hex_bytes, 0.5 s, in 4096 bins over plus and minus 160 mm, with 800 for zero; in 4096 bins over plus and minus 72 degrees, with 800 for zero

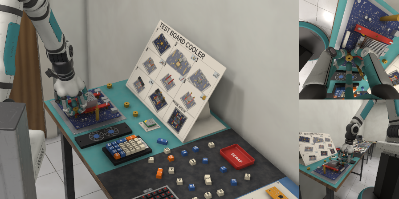R -226 1028 1468, 14 98 15, 99 -13 -6, 27, tips 0 -22 147, 21 -7 147, 13 17 147, -13 17 147, -20 -7 147. Base. Camera 1085, 2 56 83, 100 -4 0

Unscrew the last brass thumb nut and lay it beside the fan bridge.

8047FB8147FE7FF8C1D39800800800800800800800800800800800800800800800800800800
